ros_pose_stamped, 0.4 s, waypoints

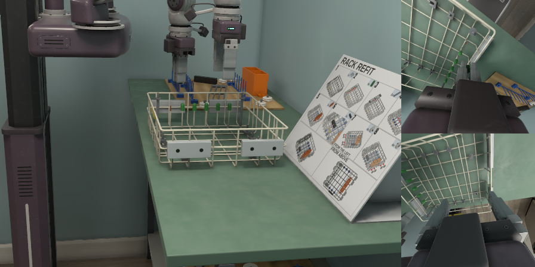R 363 -300 226, 0 0 -100, 0 -100 0, 94. L 293 -38 152, 0 0 -100, -33 94 0, 11. Base. Camera 70 -1498 459, 19 93 -31, 98 -18 4
right_pose: {position: {x: 0.3628, y: -0.3000, z: 0.2256}, orientation: {x: -1.000, y: 0.000, z: 0.001, w: 0.000}}
right_gripper: {position: 0.0940}
left_pose: {position: {x: 0.2933, y: -0.0376, z: 0.1516}, orientation: {x: -0.166, y: 0.986, z: 0.001, w: 0.003}}
left_gripper: {position: 0.0108}
base: {forward: 0.0000, left: 0.0000, turn_left: 0.000}

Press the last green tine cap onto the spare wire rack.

right_pose: {position: {x: 0.3632, y: -0.2992, z: 0.2256}, orientation: {x: -1.000, y: 0.000, z: 0.001, w: 0.000}}
left_pose: {position: {x: 0.2612, y: -0.0609, z: 0.1058}, orientation: {x: -0.007, y: 1.000, z: 0.000, w: -0.001}}
left_gripper: {position: 0.0000}
base: {forward: 0.0008, left: -0.0005, turn_left: 0.000}
